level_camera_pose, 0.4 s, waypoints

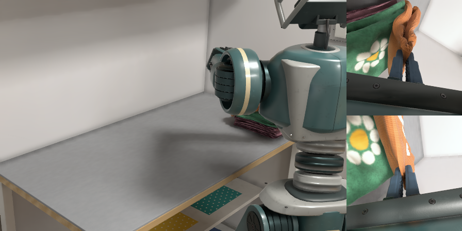R 466 615 1845, -71 50 50, -38 -86 33, 7. L 384 616 1754, -35 48 81, -39 -85 34, 7. Base. Camera 1545, 1 37 93, 100 -4 0
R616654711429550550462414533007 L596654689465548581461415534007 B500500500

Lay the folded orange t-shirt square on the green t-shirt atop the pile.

R622658707431555548459416536004 L601659684467552579458417536004
